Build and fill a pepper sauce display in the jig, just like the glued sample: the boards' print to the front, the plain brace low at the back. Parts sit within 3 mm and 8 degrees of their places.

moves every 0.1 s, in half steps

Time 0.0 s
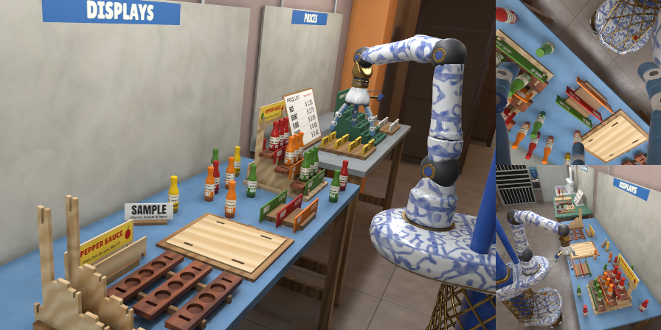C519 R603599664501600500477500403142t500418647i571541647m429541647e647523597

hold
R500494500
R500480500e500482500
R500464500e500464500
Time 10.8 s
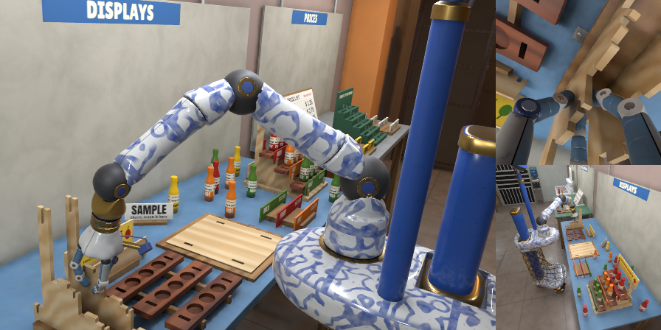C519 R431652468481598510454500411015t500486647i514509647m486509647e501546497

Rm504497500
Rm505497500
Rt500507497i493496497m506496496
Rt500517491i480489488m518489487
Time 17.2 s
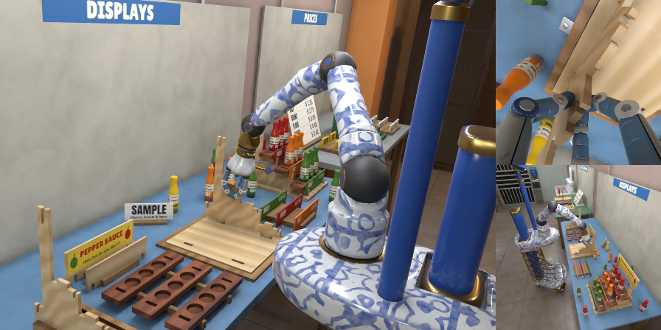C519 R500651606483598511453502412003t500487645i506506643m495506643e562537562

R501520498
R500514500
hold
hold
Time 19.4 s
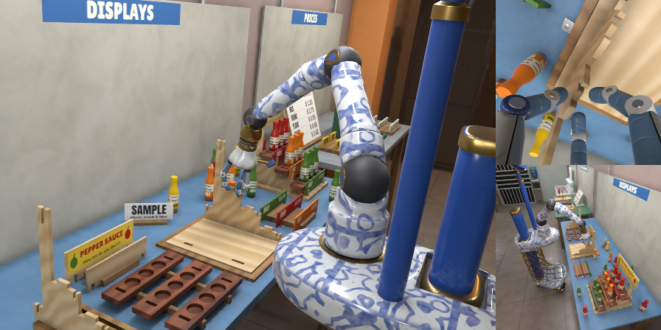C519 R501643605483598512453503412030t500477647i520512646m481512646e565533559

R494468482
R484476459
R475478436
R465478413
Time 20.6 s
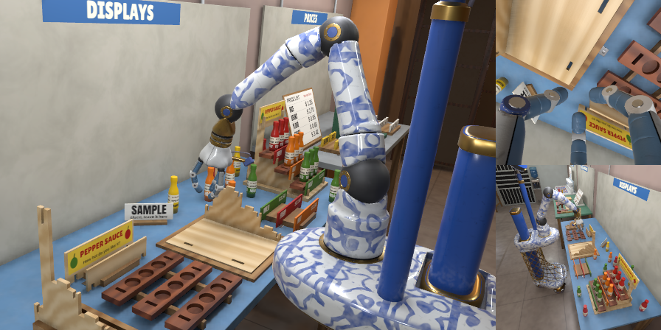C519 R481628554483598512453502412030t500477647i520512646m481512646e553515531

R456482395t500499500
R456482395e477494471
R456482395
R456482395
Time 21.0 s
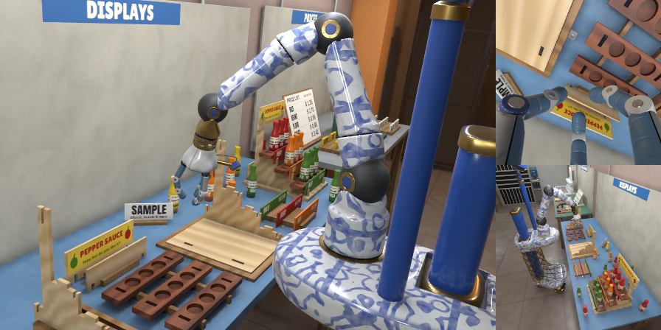C519 R473624532483598512453502412030t500476647i520512646m481512646e548513524

R456482395499498502500i501500501m499500501
R456482395
R456484395i501500500m499500500
R455486394
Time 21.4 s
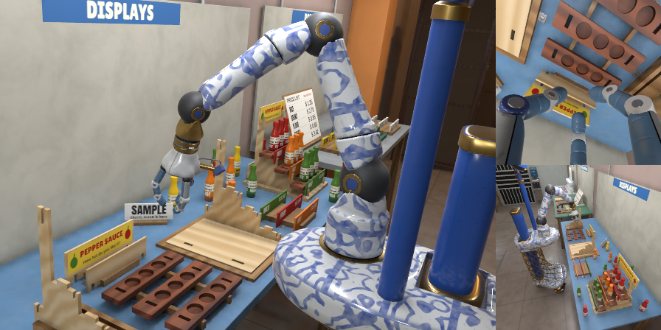C519 R463620510483598511454502411031t500476647i521512647m480512647e541514517

R455488394t500499500m499500500
R453488395
R452490397
R451496396
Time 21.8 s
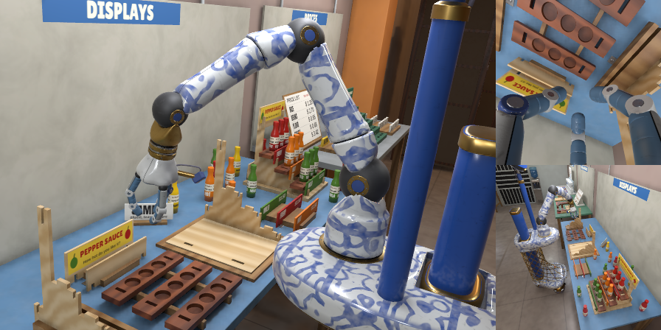C519 R454618488483598511454502411032t500476647i521512647m479512647e530519511

R447500398497498503500i501501500m499501500
R441506401
R437514406
R431524411e427566454
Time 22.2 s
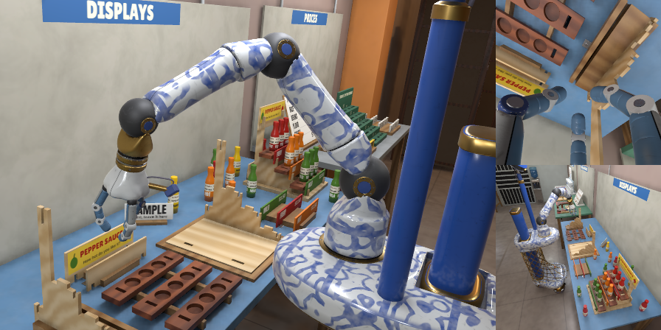C519 R442619467482598511454501411034t500475647i521512647m478513647e516528502

R426534420
R429548432499498502500
R436558446
R455556469
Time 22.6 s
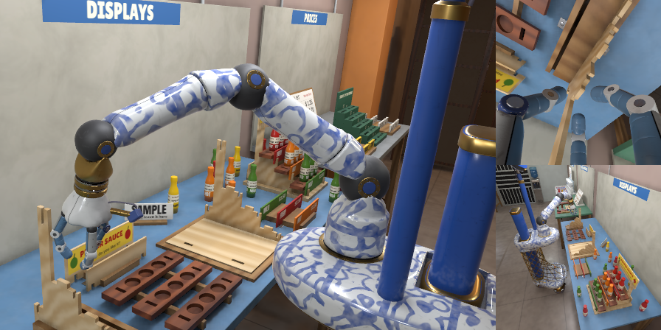C519 R428629453483598510455502411034t500475647i522513647m478513647e502545491

R476548488
R490528500497500503500
hold
hold
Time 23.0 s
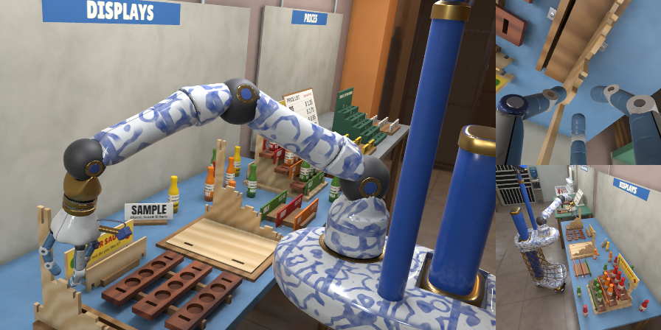C519 R424635451482598510455500411034t500475647i522513647m478513647e500550489

hold
R499520502
R496542502
R495556503
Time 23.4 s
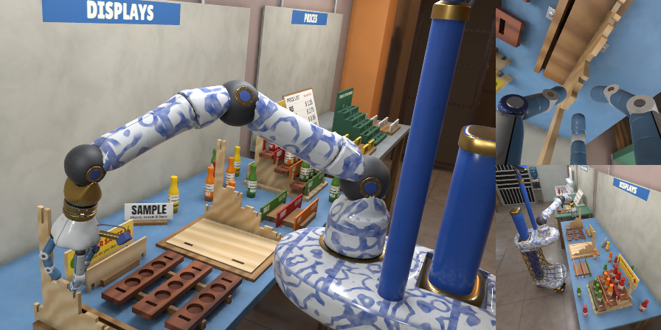C519 R424639451482598510455500411034t500475647i522513647m478513647e499552489

R495558503
R496554505
R496546502
R497526500
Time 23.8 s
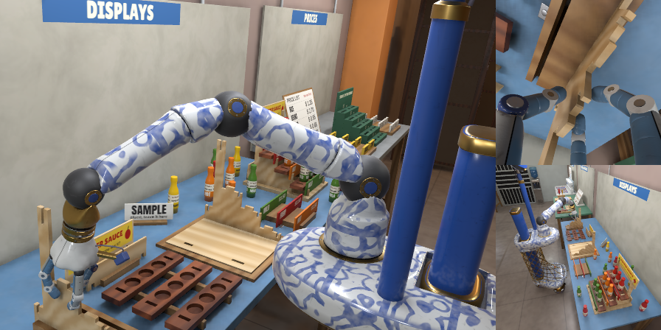C519 R423651452482598510455500411034t500475647i522513647m478513647e496557488

hold
hold
Rt500503500i498499500m503498500
Rt500506500i496497500m505497500
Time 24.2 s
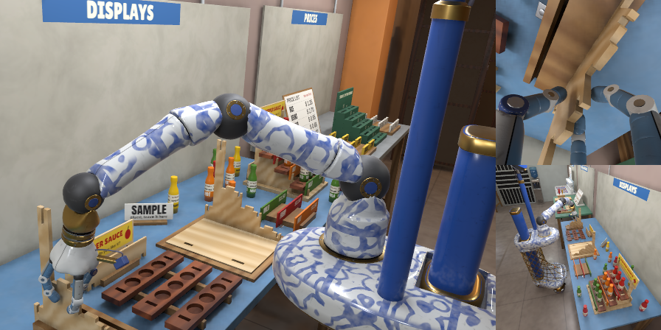C519 R423652452482598509455500411032t500477647i521512647m479512647e496558488

hold
Rt500506500i496497500m505497500
Rt500505500i496498500m505497500
Rt500505500i495498500m505497500
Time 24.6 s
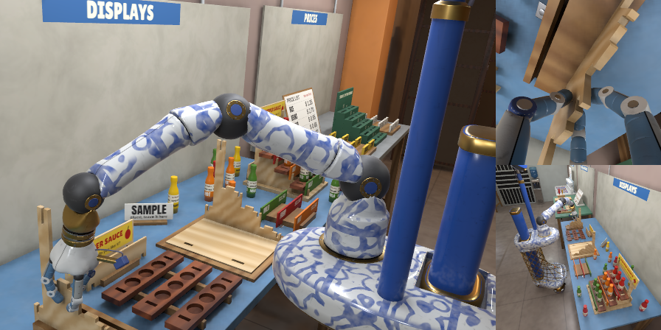C519 R423652452482598509455500411019t500484647i516509647m485509647e496558488

Rt500506500i495498500m505497500
Rt500501500i495497500m503498500
Ri495497500m500499499
Ri495496499
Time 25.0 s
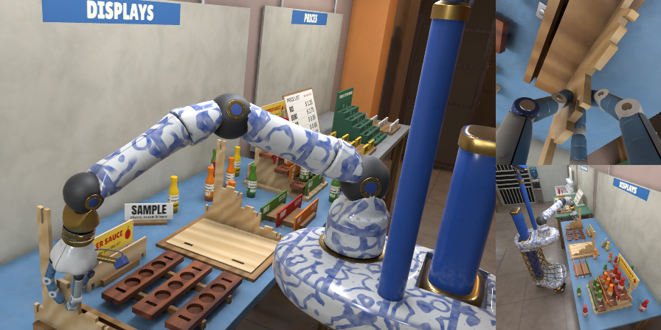C519 R423652452482598509455500411013t500485648i511507647m487508647e496558488

Ri495496499
Ri495496499
Ri495496499
Ri495496499
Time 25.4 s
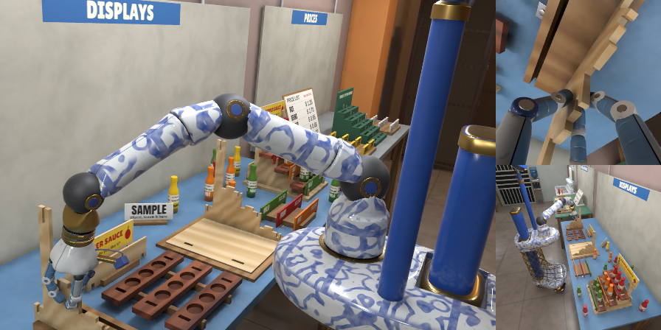C519 R423652452482598509455500411011t500484648i508506648m487507646e496558488

Rt500512495i488491492m512493494
Rt500522488i477485481m524487484
Rt500529481i470480470m530483475
Ri473481473m526484477
Rt500528482
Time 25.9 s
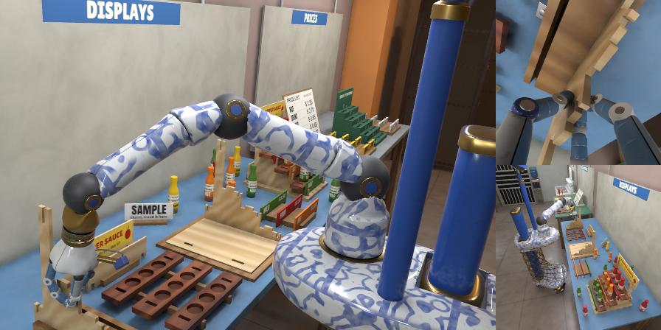C519 R423652452482598510455500411003t500487646i503505645m493506644e496558488

Ri473480474m526484478
hold
R502494501
R502478501
R500460500
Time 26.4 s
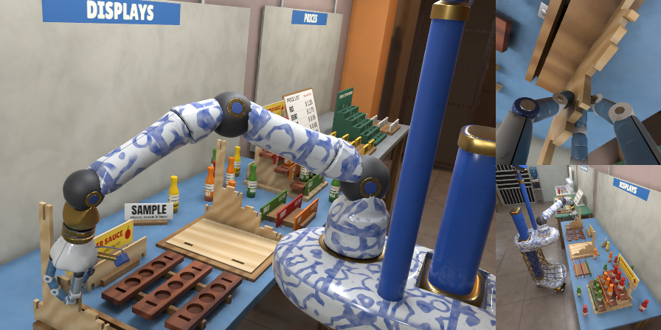C519 R423649452482598510455500411003t500487646i503505645m493506644e496557488

R500454500
R503458503
R510470516
R518480535i472480473e512470533
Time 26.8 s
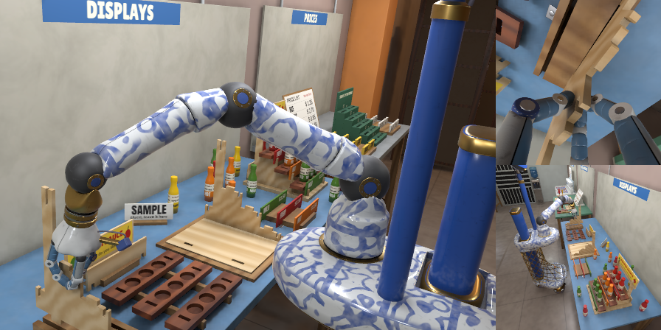C519 R424642454481598509455500411003t500487646i503505645m493506644e498552490

R530484558e521458550
R541484577502500501500e532446559
R551484590
R553486594
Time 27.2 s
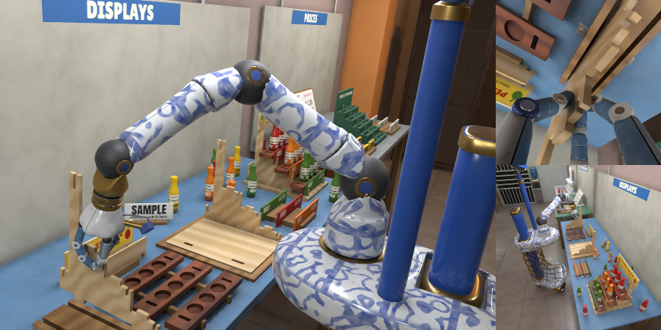C519 R433639470480598510455500411003t500487646i503506645m493506644e505541501

R554488598
R556488597
R557486595
R558486593
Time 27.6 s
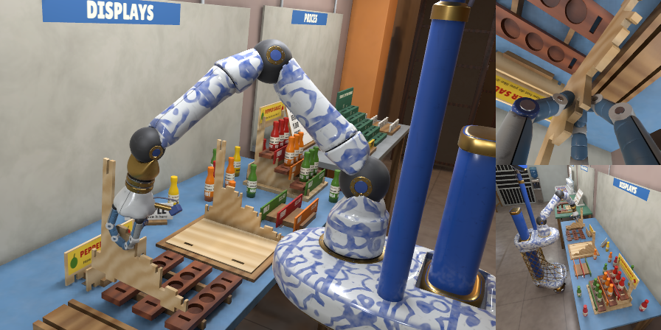C519 R444637490480598510455500411003t500487646i503506645m493506644e515530512

R559486592
R562486589
R562492589
R559500592e551478542
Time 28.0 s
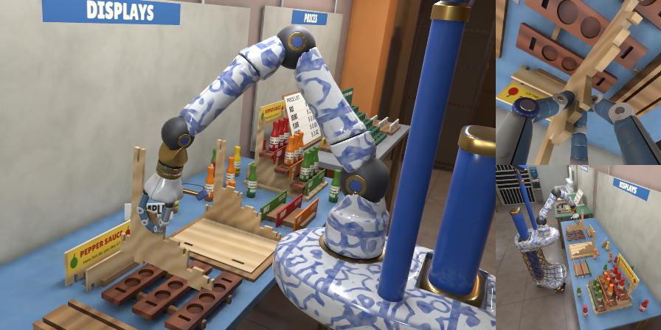C519 R457635508480598510455500411003t500487646i503506645m493506644e528522520

R553508597e544488544
R546512599500500497500
R542514601
R539514601
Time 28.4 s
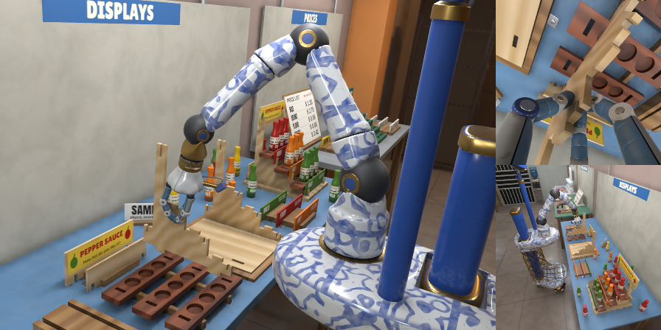C519 R467637529481598509455500411003t500487646i503506645m493505644e537521529

R539516601
R539516601
R539518601
R536518599
